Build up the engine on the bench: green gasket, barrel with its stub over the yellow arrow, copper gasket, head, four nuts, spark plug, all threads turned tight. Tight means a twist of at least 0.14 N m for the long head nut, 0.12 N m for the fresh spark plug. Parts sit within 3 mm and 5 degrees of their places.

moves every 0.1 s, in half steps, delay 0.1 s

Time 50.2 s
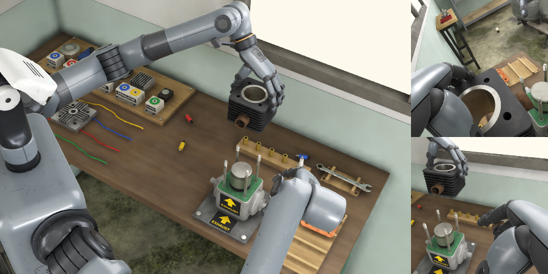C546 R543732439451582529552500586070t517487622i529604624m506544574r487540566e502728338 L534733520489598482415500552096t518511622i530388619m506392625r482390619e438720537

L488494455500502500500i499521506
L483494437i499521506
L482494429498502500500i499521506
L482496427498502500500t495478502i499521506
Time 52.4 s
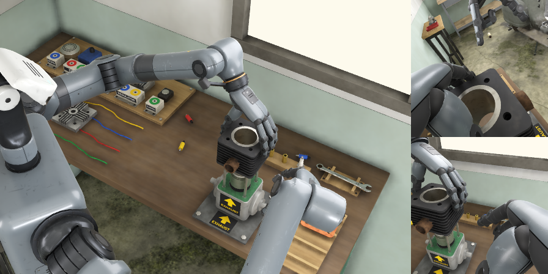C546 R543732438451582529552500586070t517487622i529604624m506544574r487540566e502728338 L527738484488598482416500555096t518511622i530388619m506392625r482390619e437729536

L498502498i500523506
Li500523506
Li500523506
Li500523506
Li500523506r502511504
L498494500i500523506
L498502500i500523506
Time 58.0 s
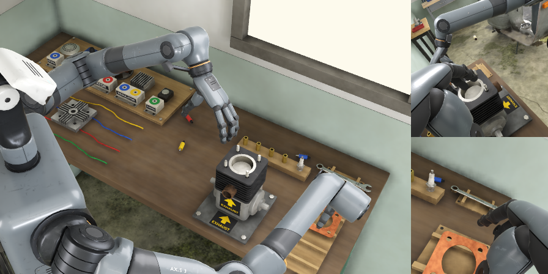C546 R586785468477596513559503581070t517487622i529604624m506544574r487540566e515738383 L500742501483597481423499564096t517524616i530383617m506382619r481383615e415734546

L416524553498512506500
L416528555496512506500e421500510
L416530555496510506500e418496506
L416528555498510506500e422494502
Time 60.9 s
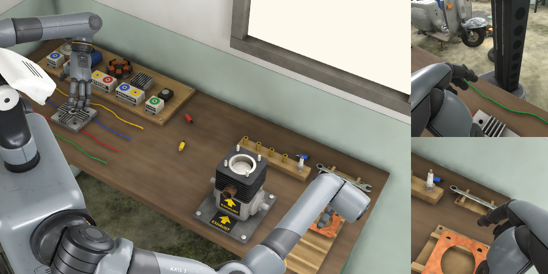C546 R586785468478597513559502581070t517487622i529604624m506544574r487540566e515738383 L396774567456588486459494591096t517524616i530383617m506382619r481383615e350707539

hold
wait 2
Lm500501500
Lt500498501i500503502m500514502r501507502
Lt499494504i499507505m500546495r503535503
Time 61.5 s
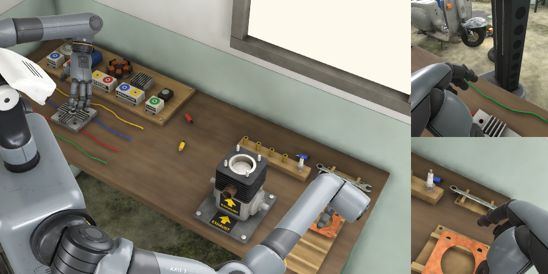C546 R586785468478597513559502581070t517487622i529604624m506544574r487540566e515738383 L396775567456588486459494591096t517524616i530383617m506382619r481383615e350707539

Lt500491505i499510506m500566471r506568480
Lt500491504i499509504m500553457r505564454
Lm500525464r502534454
Li500502501r500509472
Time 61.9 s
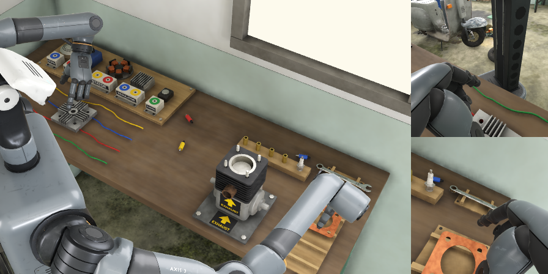C546 R586785468478597513559502581070t517487622i529604624m506544574r487540566e515738383 L396775567456588486459494591078t517516621i529393623m506450593r487451596e350707539

hold
Lm500501498r500501496
hold
hold
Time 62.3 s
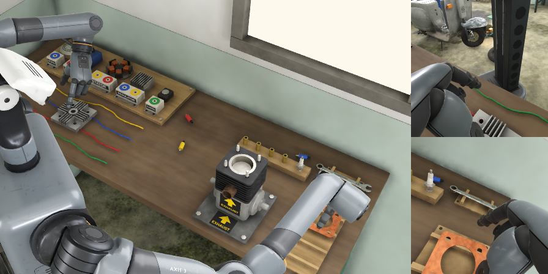C546 R586785468478597513559502581070t517487622i529604624m506544574r487540566e515738383 L396775567456588486459494591071t517513622i529395624m506456575r487460567e350707539

hold
R496522502 Lt500491502i500503501
R490544507500498500500 Lt499485502i499508501
R490550507 Lt500484501i499511501
R492544505500498500500 Lt500490500i499512500
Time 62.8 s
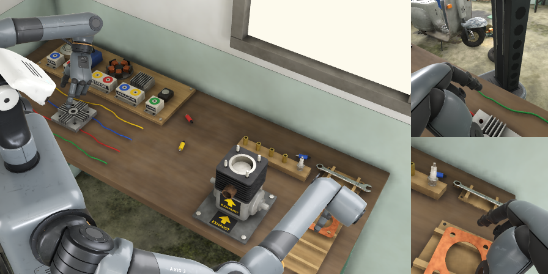C546 R585790468478597513559502581070t517487622i529604624m506544574r487540566e514740384 L396775567456588486459494591061t517505624i529399625m506457575r487460567e350707539

R496536500 Lt500497500i499509500
R498526502 Lt500499500i500504500
R500514500 Li500502500
hold
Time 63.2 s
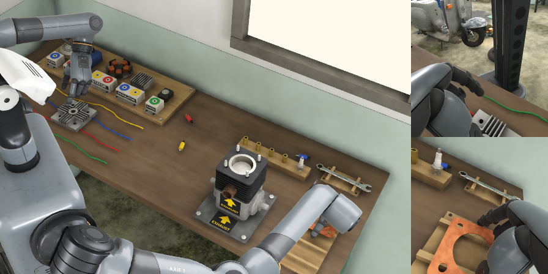C546 R584798469477596513558503581070t517487622i529604624m506544574r487540566e513743386 L396775567456588486459494591045t517495624i527411625m506457575r487460567e350707539

Li500501500
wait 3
Rt500510502i500497501
Rt500512502i499495501
hold
Rt500505502i500498501
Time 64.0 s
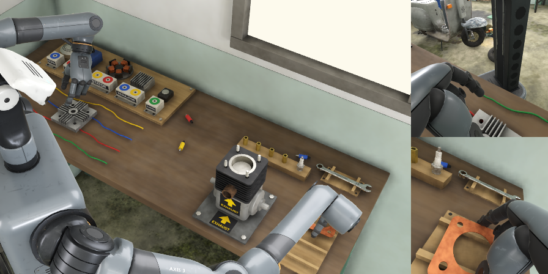C546 R584798469477596513558502581064t517493623i529602625m506544574r487540566e513743386 L396775567456588486459494591044t517495624i527412625m506457575r487460567e350707539

Rt501509502i500493502m500500498r500500498
Rt501515503i499489503m500500497r500500497
Ri499488503m500500497r500500497
Rm500500497r500500497
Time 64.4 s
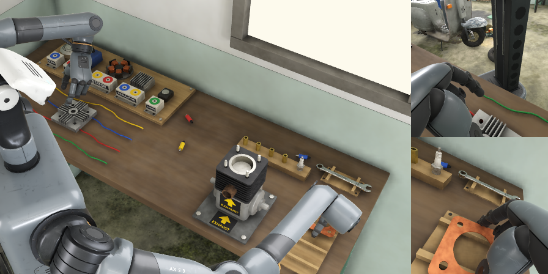C546 R584798469477596513558502581062t516494623i529602625m506544573r487540565e513743386 L396775567456588486459494591044t517495624i527412625m506457575r487460567e350707539

Rm500500497r500500497
Rm500500497r500500497
Rm500500497r500500497
Rt501510502i499493502r500500499
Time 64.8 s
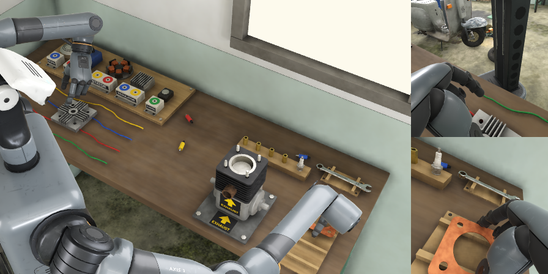C546 R584798469477596513558502581062t516494623i529601625m506544569r487540561e513743386 L396775567456588486459494591044t517495624i527412625m506457575r487460567e350707539

Rt500503501i500498501m500500501r500500501
Rt500499500i500501500m500500502r500500502
Rt500499500i500501500
Rt500499500i500502499
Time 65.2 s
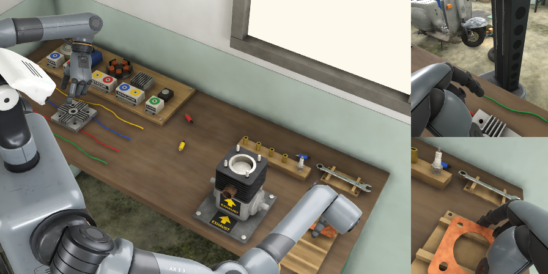C546 R584798469477596513558502581065t516491623i529602625m506544569r487540561e513743386 L396775567456588486459494591044t517495624i527412625m506457575r487460567e350707539

Rt500499500
Rt500498499i500502499
hold
Rt501499500i501504499
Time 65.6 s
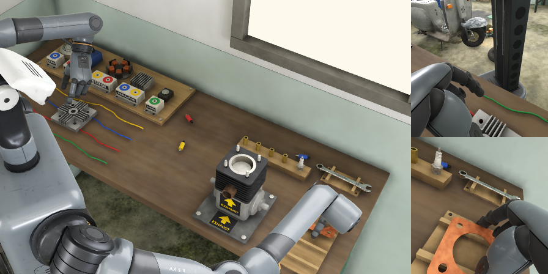C546 R584798469477596513558502581068t516488622i529601625m506544569r487540561e513743386 L396775567456588486459494591044t517495624i527412625m506457575r487460567e350707539

Ri501505498
Rt501501500
Rt500501500i500502499
hold
